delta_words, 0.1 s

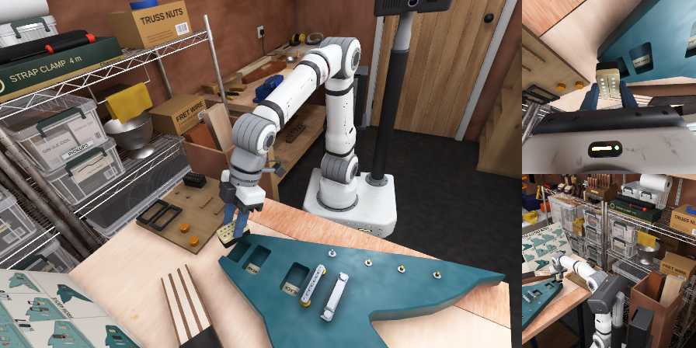R -125 459 405, -35 91 -24, 57 0 -82, 37. Base. Camera 561, -8 61 79, 99 13 0

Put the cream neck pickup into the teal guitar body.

R right 31 down 2 near 34 ccw 17 tipright 1 close 37
